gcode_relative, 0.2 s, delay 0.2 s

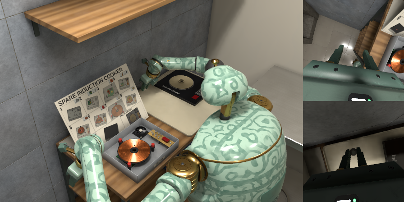R 737 -206 51, 41 3 -91, 6 -100 -1, 19. L 399 456 158, 37 7 -93, 19 -98 1, 59. Base. Camera -297 812 1079, 55 -57 -61, -71 -70 1

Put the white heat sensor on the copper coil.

T1 G91 G1 X-40.6 Y21.2 Z9.5 A-0.1 B0.5 C4.2 S0.6
